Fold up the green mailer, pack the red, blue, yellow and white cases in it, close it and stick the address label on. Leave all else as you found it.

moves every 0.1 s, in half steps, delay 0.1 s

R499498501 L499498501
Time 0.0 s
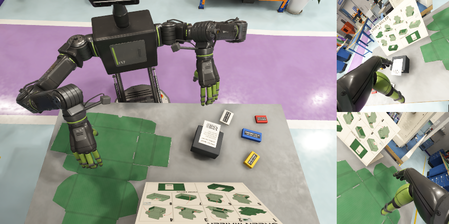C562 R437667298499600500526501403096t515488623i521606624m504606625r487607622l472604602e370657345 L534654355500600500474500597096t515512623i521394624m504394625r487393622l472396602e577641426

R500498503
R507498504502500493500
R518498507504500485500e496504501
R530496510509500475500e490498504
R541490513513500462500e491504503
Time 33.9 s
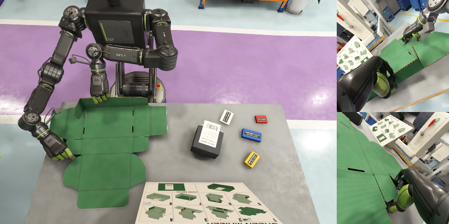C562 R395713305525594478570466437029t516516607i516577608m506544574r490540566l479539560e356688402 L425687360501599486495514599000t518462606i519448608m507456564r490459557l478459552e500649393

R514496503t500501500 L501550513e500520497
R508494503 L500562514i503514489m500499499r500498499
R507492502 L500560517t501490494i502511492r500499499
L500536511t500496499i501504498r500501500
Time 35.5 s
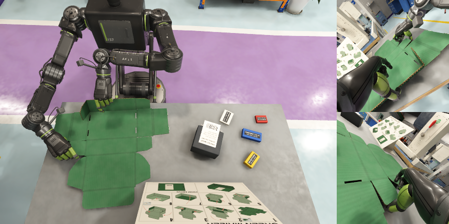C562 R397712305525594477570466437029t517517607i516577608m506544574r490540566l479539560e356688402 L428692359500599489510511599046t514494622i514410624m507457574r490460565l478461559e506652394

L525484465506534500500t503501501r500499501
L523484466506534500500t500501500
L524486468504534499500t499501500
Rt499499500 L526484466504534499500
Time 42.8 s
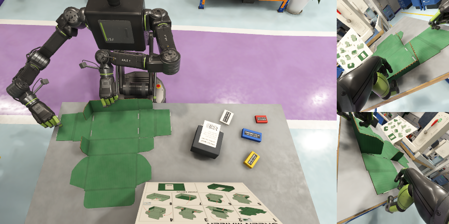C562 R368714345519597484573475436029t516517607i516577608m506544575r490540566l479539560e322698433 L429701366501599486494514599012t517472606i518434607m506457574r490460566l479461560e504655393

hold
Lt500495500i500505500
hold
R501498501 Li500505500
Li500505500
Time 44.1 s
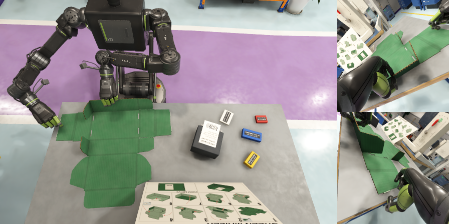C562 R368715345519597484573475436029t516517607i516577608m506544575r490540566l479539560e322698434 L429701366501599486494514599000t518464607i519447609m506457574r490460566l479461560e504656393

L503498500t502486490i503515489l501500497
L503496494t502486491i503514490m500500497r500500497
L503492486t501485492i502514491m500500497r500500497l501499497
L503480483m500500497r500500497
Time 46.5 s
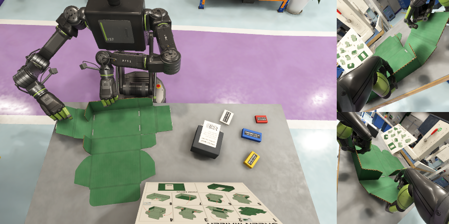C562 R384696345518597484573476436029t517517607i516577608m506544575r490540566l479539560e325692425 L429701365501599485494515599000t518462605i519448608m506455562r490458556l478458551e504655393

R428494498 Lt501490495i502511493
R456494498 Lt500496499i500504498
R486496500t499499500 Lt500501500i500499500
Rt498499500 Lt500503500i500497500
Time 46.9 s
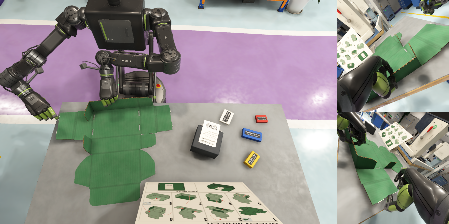C562 R371695345519597484573475436028t518517606i516577608m506544575r490540566l479539560e322691427 L429701365501599485494515599000t518463606i519448608m506455562r490458556l478458551e504655393

Lt501506501i500495500
Lt500511501i499486500m500501505r500500503l500501501
Lt499510501i498489500m500502507r500501504l501502505
Lt499505500m500501508r500502507l500501504
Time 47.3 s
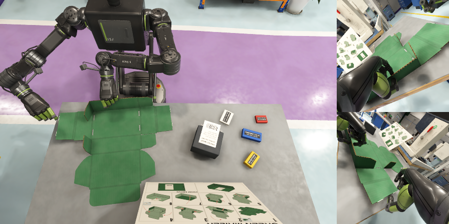C562 R371695345519597484573476436029t516517607i516577608m506544575r490540566l479539560e322691427 L429702365501599486494514599006t518470606i519441608m506455564r490458557l478459551e504656393

R506494500 L503492503t499505500i499494500m500500506l500501503
R526478492 L506458503500502500500t498513505i498484505m500500504r500501505l500500502
R548462484t499496504i499505506 L515426504500506500500t498516513i498477517m500500503r500500502
R561456480500498503500t500492512i499513517 L537434512503518500500t499517516i499481516r500500502l500500502
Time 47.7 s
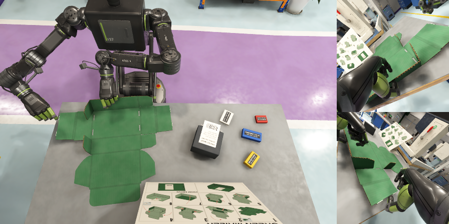C562 R375692343519597484573476436029t516517607i516577608m506544575r490540566l479539560e325689423 L430696365501599486495514599028t516483610i516424612m506457573r490460565l478460556e506652394

R568462478503498506500t498488516i499509515 L558460519506528497500t501510511i500491509
R572476477504498510500t499492512 L566478522506532497500t501505505l500500502e591492534
R572486474505496514500t501496505i500501502 L566484522506534500500t500501501l501500501
R572492474507494516500t502498502i500502501 L565486521507534499500t499501500l501500501
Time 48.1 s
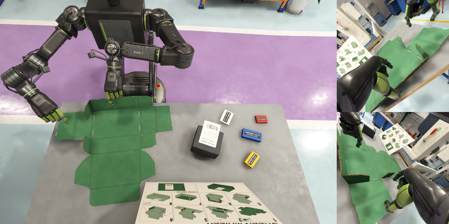C562 R389686338513598487575482437047t515504623i515588625m506544575r490540566l479539560e336683411 L442688369500599489516511598049t517496624i515409626m506457574r490460566l478460559e525650401

R575494474507494516500 L565488521506532497500
R575498474505494517500 L563488522504532499500t499501500
R574500476505494517500t498499500 L565488524507532499500
R572506480504494513500 L566488522507532499500
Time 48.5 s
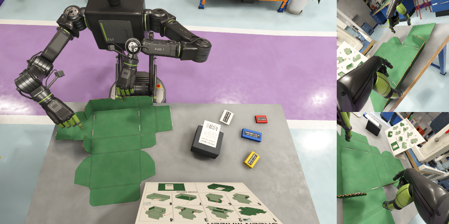C562 R405686332501600493580495440049t516503625i515591626m506544575r490540566l479539560e351676401 L456686374499600494540506591049t515497624i515410626m506457574r490460566l479460559e543653413

R571516484501494507500t499500500 L565490521506534497500
R568524487500492503500 L568494524506532497500
R567530488500492500500 L573500526504528499500
R565530490499492499500 L577516534503518500500
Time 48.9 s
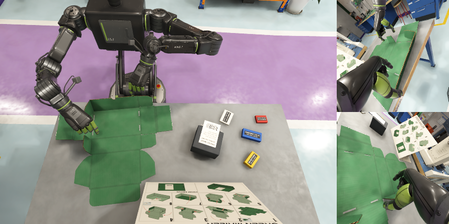C562 R420690328496600495583501444049t515503625i515591626m506544575r490540566l479539560e364674397 L471684379499600498561502579050t515497624i515410626m506457574r490460566l479460559e556656429

R561528491497492500500 L572528536501508499500
R535516496 L544520525
R508504500
hold
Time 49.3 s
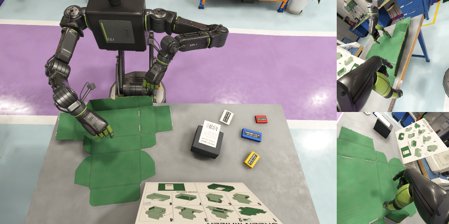C562 R431695326496600494585500448049t515503625i515591626m506544575r490540566l479539560e370675396 L484689384500600499566501576050t515497624i515410626m506457574r490460566l479460559e563659441

hold
R500498503
hold
hold
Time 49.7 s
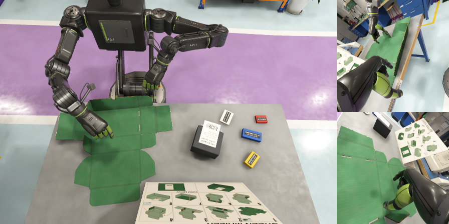C562 R431695326496600494585500448049t515503625i515591626m506544575r490540566l479539560e370675396 L484689384500600500566500576050t515497624i515410626m506457574r490460566l479460559e563659441

hold
hold
R503542511500494500500 L494526523500496500500
R508584520500490500500 L490558541500492500500
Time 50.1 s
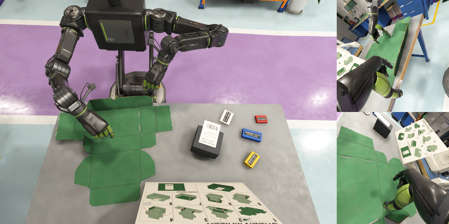C562 R431696326496600493586500448049t515503625i515591626m506544575r490540566l479539560e370675396 L484689385500600499565501576050t515497624i515410626m506457574r490460566l479460559e563659441

R507590516 L491574531500492500500e510514521
R501568507500498500500 L497574506e506510511
R500538503 L503548463e494514489
L505516425e484512460
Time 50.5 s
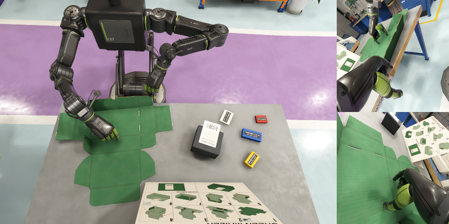C562 R433711329496600493588500452051t513502624i515591626m506544575r490540566l479539560e369685398 L483706387500600500562500579050t515497624i515410626m506457574r490460566l479460559e564663443

L494502408e474506442
Ri500499500 L480498408e471502436
Rt502508501i500494501m500500498r500500499l500500499e490512504 L462498417
Rt502514500i500488500m500500497r500500497l500500497 L443498433i499498499
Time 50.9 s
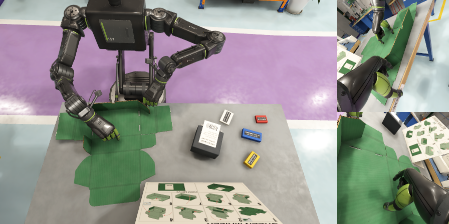C562 R433711329496600493588501453051t513501624i515590626m506544574r490540566l479539560e369685398 L481706370500600500562500578049t515497624i516411626m506457574r490460566l479460559e559663433

R492522500t503516500i501486500m500500497l501500497 L426498464i499497499
Rt503520500i502483499m500500497r500500497 L417500497
Rt502516500i501490500m500500497r500500497l501501498 L425500534
Rt501511500i500498500m500500497l500500498 L446500553
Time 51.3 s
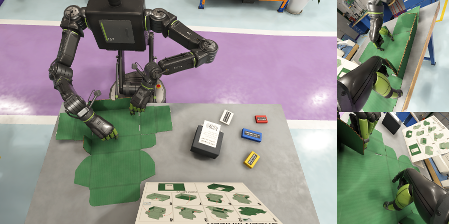C562 R432711329496600493588500452043t514503624i515580625m506544570r490540562l479539556e368684398 L465706364500600500562500579050t515497624i514409625m506457574r490460566l479460559e549664418

Rt501508501i500503501m500500497r500500497l500500498 L494502511
Rt501505501i500505501m500500497l500500498 L539504460i501500500
Rt501503500i500506500r500501498 L571500453
R500518500501502499500t501505500i500503498m500500501r499501500l500501500 L587492469i501501500
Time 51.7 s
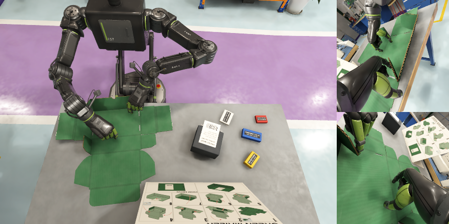C562 R432711329496600493588500452042t514505624i515579626m506544566r490540559l479540554e368684398 L466707364500600500562500579050t515497624i515408625m506457574r490460566l479460559e548665417

R500488508501510496500t502515500i501495498m500500501 L587478469
R500454520500520494500t503526499i502483497m500501500r500501500 L577468459t500498499i500504497
R500434528499528490500t503526497i502480496m500501498r500501498l500501499 L556470443494500503500t501492493i500513483e508488509
R501440535499534490500m500500497l500501498 L535480430489500508500t501488484i501512483
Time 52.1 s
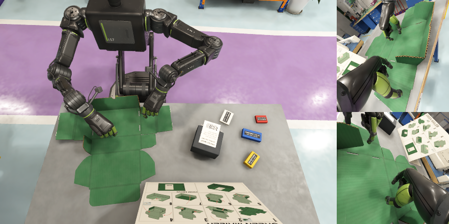C562 R433706331498600494582498443018t516523624i516569623m506545567r490541559l478541554e366684398 L485702355499600499562501579046t515496624i515413623m506457574r490460566l479460559e554664425

R501450535499536490500t499480497i498516491m500499508r500499507l501498506 L521492418484500513500t500490484i500503491
R502452537499536490500t500481491i499515486 L511502411480500514500t499498492i500501497
R505462545500538492500t499488485i499510489 L508508408479500515500t499500499
R511470557500538494500t500501487i501496495r500500502 L505508408479500515500t500495501i501507497m500500498r500500498l500500499
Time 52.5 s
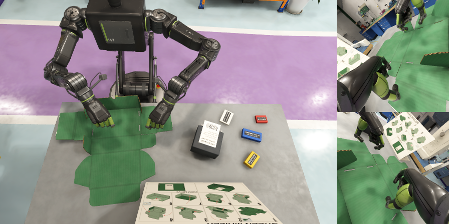C562 R434694341504600492560491421029t517516614i516575609m506544574r490540565l479539559e361685399 L489702333488598486561519577031t515485609i516423608m506457574r490460566l479460559e551667421

R513486571499536496500t500509493i501494499 L505508408479498515500t500497499i500502500m499500500r500500499l500501500
R509496552500524497500i501494499 L502504442486498511500t501500497i500498500m500500501r500500501
R501500521t501505499i501495500 L499502482m500500501r500500501l500500501
R499498504t500501499 Li500498500
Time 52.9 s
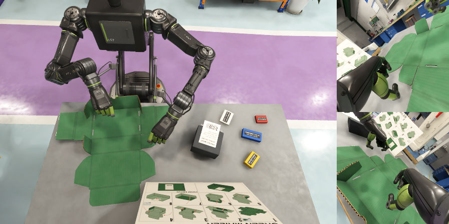C562 R436693350505599491545489411017t517524607i517568608m506544574r490540566l479539560e362687400 L490703320481595476559531575029t516483607i516423608m506457574r490460566l479461559e546671416

Ri500498500 L497498503
R499498501500500500500t500502500
Rt501504500
Rt501503499i501496498m500500499
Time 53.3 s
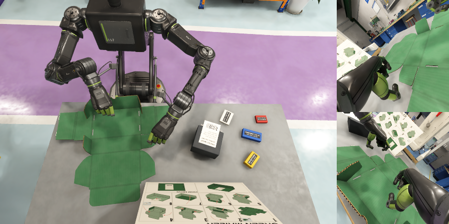C562 R436693350504599491545490411014t517526606i517566608m506544574r490540566l479539560e362687400 L490703320481595476559531575029t516484607i516422608m506457574r490460566l478461560e546671416

R501498518500506500500t500501500i500499500m499500500 L499498496
R506500544499518499500t500505499i501495499m500500499r500500499l500500499 L499498487497500503500
R512502561497526497500t500501501i499502501m500500501r500500501l499500500 L497498483494500503500
R513502565499526499500r500500501l500500501e518502496 L499498482496500501500
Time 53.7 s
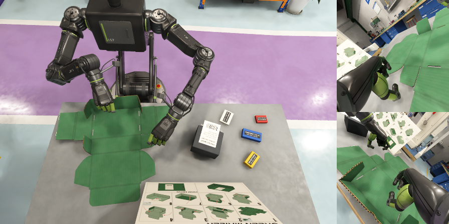C562 R437693356504599489536489408009t517529606i518563607m506544573r490540565l479539559e362687400 L490703318480595475559532574029t516484607i516422608m506457574r490460566l478461560e545672415

R515502572497530500500t500498501l500500501e517478489 L497496489
R519502582497534500500i500501500e521456482 L497498497499500501500
R515500567499526499500e521458485 L499496501
R505498531500512500500
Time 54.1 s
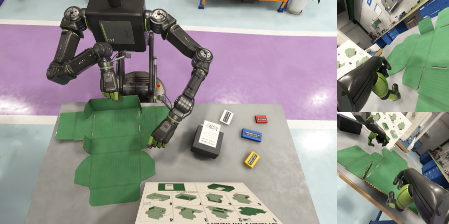C562 R441694373502599485513485402012t517528607i517566608m506544575r490540567l478539560e367682397 L490703316479594473558534574029t516484607i516422608m506457574r490460566l478461560e544673414

hold
hold
hold
hold
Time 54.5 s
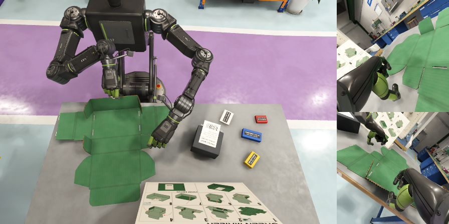C562 R441694374502599486511486402012t517528607i518566608m506544575r490540567l478539560e368681397 L490703315479594473558534574029t516484607i516422608m506457574r490460566l478461560e544673414

L499496501
R496498501
hold
L497496503
hold
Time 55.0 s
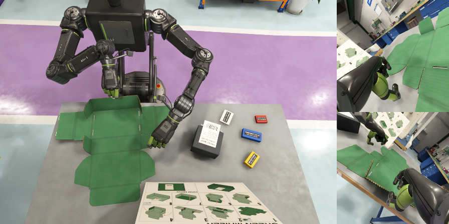C562 R441694374502599486511486402012t517528607i518566608m506544575r490540567l478539560e368681397 L490703316479594473558534574029t516484607i516422608m506457574r490460566l478461560e544673414

L499496501
R500502500 L499500501
R499520493e487496501 L496516501
R497536489e477494503 L494532503
R496540487e480506505 L493538504
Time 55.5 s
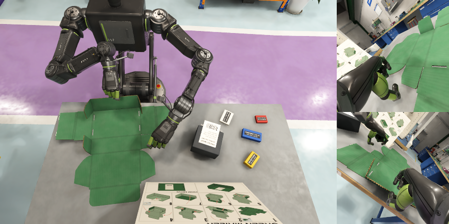C562 R441697373502599486512486402012t517528607i518566608m506544575r490540567l478539560e367681397 L489706315479594473558534574029t516484607i516422608m506457574r490460566l478461560e543673414

R497538489e487518507 L493532504
R499522496e496512504 L496518504
hold
L499496501
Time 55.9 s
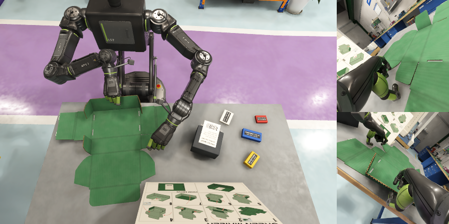C562 R441703371502599486511486402012t517528607i518566608m506544575r490540567l478539560e364683398 L489712316479594473558534574029t516484607i516422608m506457574r490460566l478461560e543676414

R499498501t500505499i500495500
hold
Rt500504500i500495500
Rt500497500i501495500
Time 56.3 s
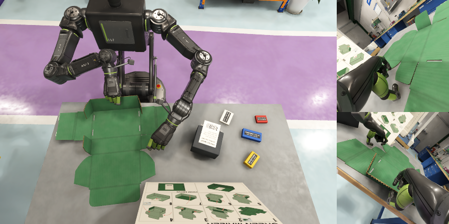C562 R441703371502599486512486402005t517532606i518561608m506544574r490540567l478539560e364683398 L489712316479594473558534574029t516484607i516422608m506457574r490460566l478461560e543676414

Ri501495500
Rt500497500i501495500
Ri500495500
Ri500495500
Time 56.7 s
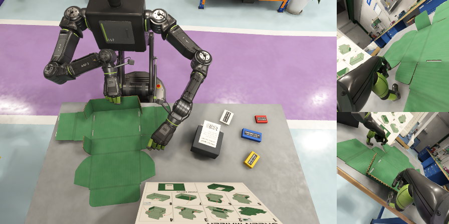C562 R441703371502599486512486402006t517529606i519555608m506544574r490540567l478539560e364683398 L489712316479594473558534574029t516484607i516422608m506457574r490460566l478461560e543676414

Rt500501500i500499500r500500499
Rt501506498i501496497m500500499r500500498l501500499
Rt500505500i500498500m499500500r500500499
Rt500505500m499500500
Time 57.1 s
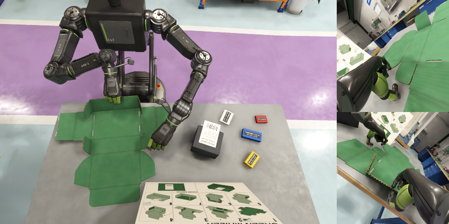C562 R441703371502599486512486402001t518532606i519552607m506544574r490540565l479539560e364683398 L489712316479594473558534574029t516484607i516422608m506457574r490460566l478461560e543676414

Rt500502499i500499499m501500500
Rt501507496i502493495m501500497r500500498l500501498
Rt502512493i503488491r500500497l500500497
Rt502513493i502487491m500500497
R499498501t501514493i501486491m500500497r500500497l501500498
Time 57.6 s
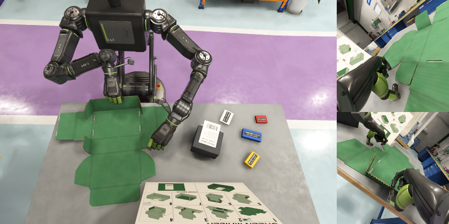C562 R441703370502599486511486402000t518535605i521551607m507544572r490540564l479539557e364683398 L489712316479594473558534574029t516484607i516422608m506457574r490460566l478461560e543676414

R500496494m500500497r500500497l501501498
R500488486m500500497l501501498
R500466483m500500497r500500497l500500498
R500442483e509458489
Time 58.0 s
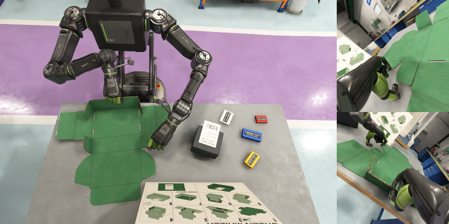C562 R441702368502599486512486402000t518536605i520550607m507544568r490540560l479540554e364681398 L489712316479594473558534574029t516484607i516422608m506457574r490460566l478461560e543676414

R500432492m500500497r500501497l500500498e504438487
R499438501e500444492 L494496503
R497462503e501470496 L479496501
Ri503487489m500501498r499501499l500501499e501488499 L462498498
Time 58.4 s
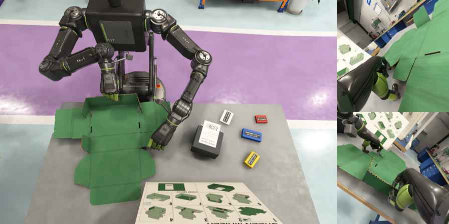C562 R441690366502599486511486402000t518536605i519550608m507544565r491541557l479540552e365671396 L488712316479594473558534574029t516484607i516423608m506457574r490460566l478461560e543676414

L455500497
R499502501 L460494497
R498528507r500502499l500501499 L475494500
R497552514 L487492501
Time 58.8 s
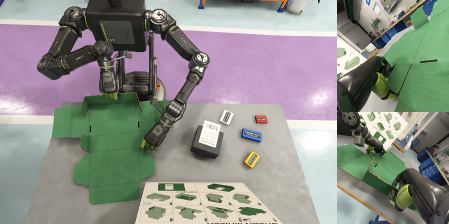C562 R441690366502599486511486402000t518536605i519550608m507545563r490542556l478541551e365671396 L480712315479594473558534574029t516483607i516422608m506457574r490460566l478461560e539676411

R497564517 L493492501
R497558514t501509496i502490493 L494492503
R497534508t500503499i500497498r500499500
Rt500499500i500501501
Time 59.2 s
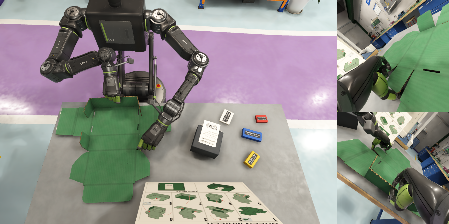C562 R441701369502599486511486402000t518536605i520550607m507545563r490543556l478542551e363678397 L478711315479594473558534574029t516484607i516422608m506457574r490460566l478461560e539676410

Rt500496501i500503501 L499496501
Rt500494501i499507501m500500501r500500501l500500501
Rt499489500i498516499m500499505r500499504l500498504
Rt499493500i498512499m500499506l501497504
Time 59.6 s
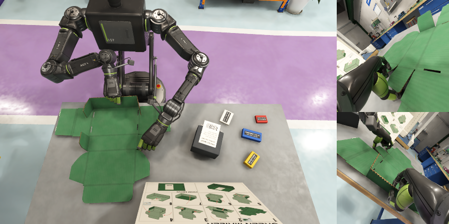C562 R441703369502599486512486402002t518532606i519554608m507545563r490542556l478542551e363679397 L478711315479594473558534574029t516484607i516423608m506457574r490460566l478461560e539676410

Rt500499500i499506500m499500506r500498506l500499504
R497490500500498500500t499496500i499508500m499500506l500500502
R493462493501492501500t498487506i497518508m500500505r500500504l500500502
R489442483501484501500t498483514i498524518r500500502 Lt499500500
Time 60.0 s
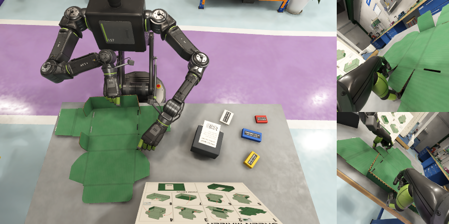C562 R441702369502599486513486402018t517523607i517569608m506544572r490540563l478540556e362677397 L478711315479594473558534574029t516484607i516423608m506457574r490460566l478461560e539676410

R485452473504474501500t498480516i499517515r500500502l501500502
R481472466506468503500t500488511m500500501r500500502
R479482464506466503500t500496504l500500502
R481484463504466501500t502501501 Lt501500500
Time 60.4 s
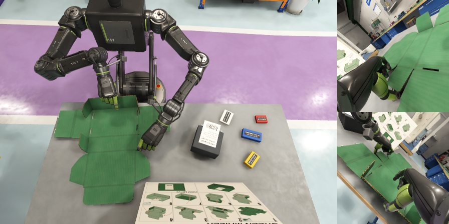C562 R437693362502600491533491406051t515501624i515591625m506544574r490540566l479539558e356673398 L478711315479594473558534574029t515484607i516423608m506457574r490460566l478461560e539676410

R481484463503466503500t502501500l500500501e472488508
R479484464503466503500t499500500
R481484463504466501500
R479486462504466501500
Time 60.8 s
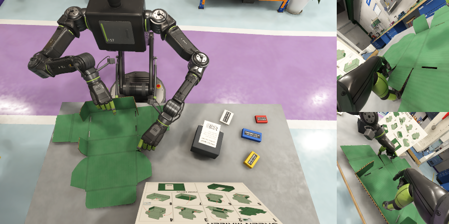C562 R434690354502600495556495417049t516503624i515590625m506544574r490540566l478539559e351671400 L478711315479594473558534574029t516484607i516423608m506457574r490460566l478461560e539676411

R479490456503466503500
R479498447503468503500
R480516433504474501500
R480534422501484501500
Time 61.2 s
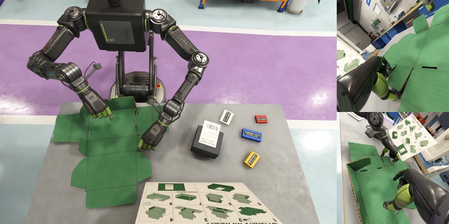C562 R430689345500600499573499432049t515503624i515590625m506544574r490540566l478539559e353670399 L478711315479594473558534574029t516484607i516423608m506457574r490460566l478461560e539676411

R481548421500492500500
R485554422
R485560425
R488564436
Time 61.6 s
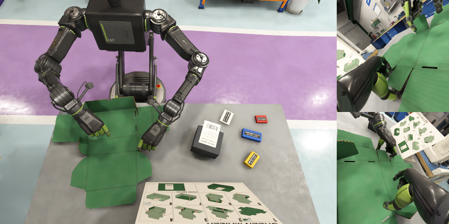C562 R426699327501600501579500438049t515503624i515590625m506544574r490540566l478539559e361672397 L478711314479594473558534574029t516484607i516422608m506457574r490460566l478461560e539676411

R492566463 Lt499499500
R496560487
R499534499
hold
